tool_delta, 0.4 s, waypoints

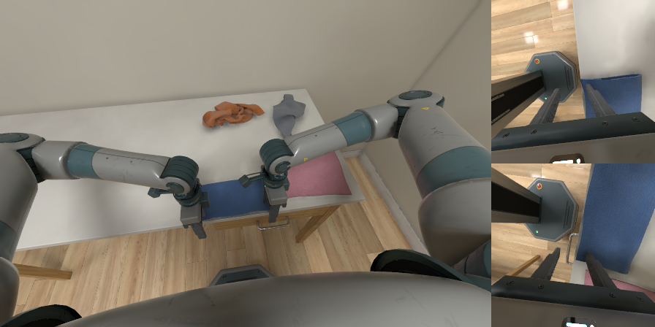R 82 636 248, 2 99 -14, -16 14 98, 65. L -144 636 197, 2 99 -13, -16 14 98, 65. Base. Head -8 55. Camera 1489, 0 82 57, 100 0 0

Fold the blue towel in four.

R478509441499500500475 L500500477499499485485 B500500500
